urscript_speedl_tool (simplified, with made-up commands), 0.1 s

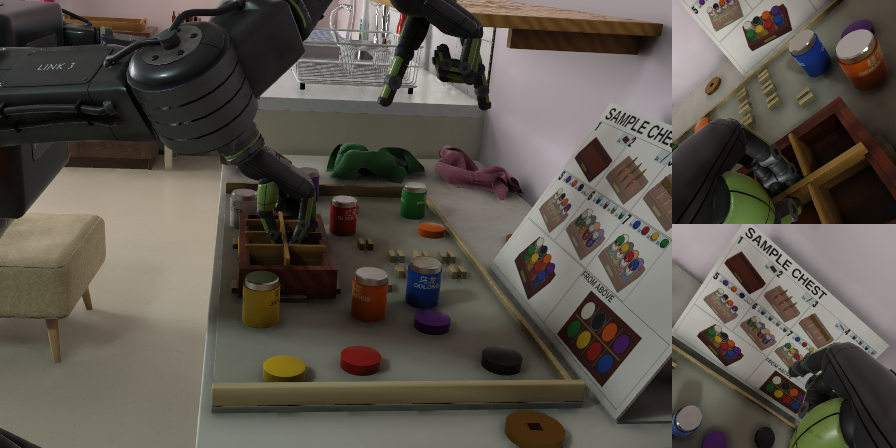R 125 137 872, 0 100 0, 99 0 13, 72, tips 15 -12 123, 15 105 124, 6 43 75, -10 40 66, -21 39 60. L -49 372 1000, 2 100 2, -99 2 -14, 1, tips 15 -38 124, 24 -53 125, 6 -54 125, -10 -43 56, -22 -42 51. Base. Camera 1208, 2 32 95, 100 -6 0

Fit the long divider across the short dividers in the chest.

right: speedl(in_tool([0.000, 0.000, 0.000, 0.00, 0.00, 0.00]), a=5)
right: rq_move(64)
right: set_thumb([0.000, 0.000, 0.000])
right: set_index([0.000, 0.000, 0.000])
right: set_middle([0.000, 0.000, 0.000])
right: set_ring([0.000, 0.000, 0.000])
right: set_little([0.000, 0.000, 0.000])
left: speedl(in_tool([0.000, 0.000, 0.000, 0.00, 0.00, 0.00]), a=5)
left: rq_move(255)
left: set_thumb([-0.002, 0.021, 0.007])
left: set_index([0.001, -0.011, 0.005])
left: set_middle([-0.001, -0.015, 0.009])
left: set_ring([0.000, 0.000, 0.000])
left: set_little([0.000, 0.000, 0.000])
set_base([0.000, 0.000, 0.00])
